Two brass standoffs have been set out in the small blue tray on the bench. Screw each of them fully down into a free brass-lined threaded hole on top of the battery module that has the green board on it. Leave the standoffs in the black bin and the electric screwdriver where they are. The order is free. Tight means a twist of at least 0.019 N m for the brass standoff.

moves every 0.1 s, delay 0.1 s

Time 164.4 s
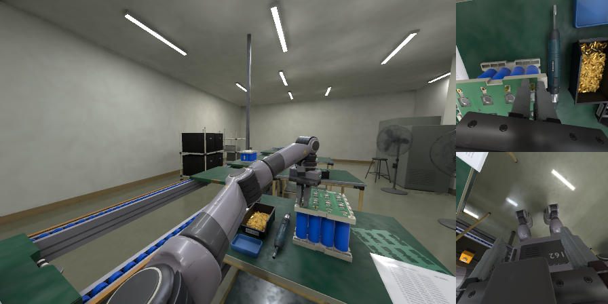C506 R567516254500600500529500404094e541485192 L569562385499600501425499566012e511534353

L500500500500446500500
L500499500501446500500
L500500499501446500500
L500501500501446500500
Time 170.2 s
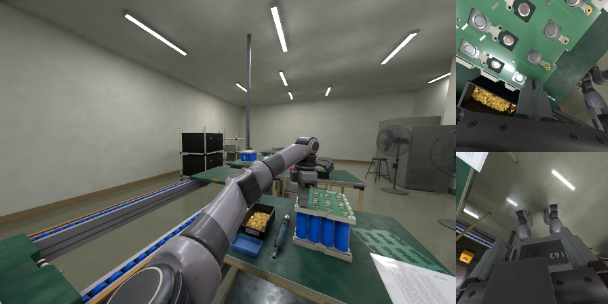C506 R567516254500600500529500404094e541485191 L569562385499600501477501403004e511535353

L500500500500554501500
L500499500500554501500
L500499500499554500500
L500499500499554500500
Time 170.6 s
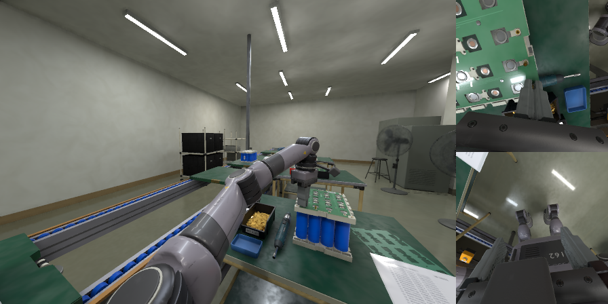C506 R567516254500600500529500404094e541485191 L569562385499600501414499449004e511535353

L500499500499554500500
L500499500500554501500
L500499500500554500500
L500499500499555500500e499496499
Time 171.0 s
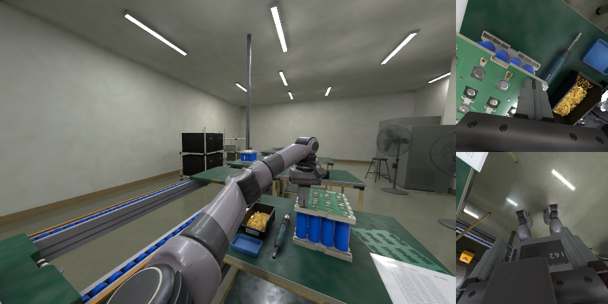C506 R567516254500600500529500404094e541485191 L569562385499600501403499526004e511535353

L500499500499543500500
L500499500500521500500
hold
hold
